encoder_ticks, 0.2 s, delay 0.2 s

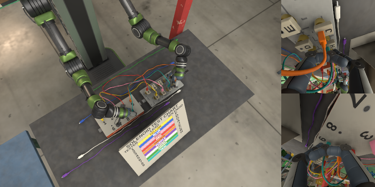R joints 3 39 65 53 -69 146, 752 -97 896, 2 51 -86, -79 -52 -33, 0, tips 0 -19 145, 12 -21 98, -12 18 147. L joints 11 38 72 45 -71 158, 748 210 905, 7 -47 -88, 93 -30 23, 1, tips 0 19 145, 12 22 98, -12 -18 147. Torso joints 538. Base. Camera 1035 -244 1979, -30 23 -93, 58 81 1
2077,2497,2793,2653,1264,3708,0,0,-19,145,12,-21,98,-12,18,147,2175,2479,2867,2556,1236,3845,1,0,19,145,12,22,98,-12,-18,147,538,0,0,2048

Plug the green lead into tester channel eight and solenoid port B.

2089,2535,2861,2632,1190,3789,1,0,-20,145,12,-21,98,-12,18,147,2176,2524,2932,2533,1158,3927,0,0,20,145,12,21,97,-12,-18,147,538,0,0,2048
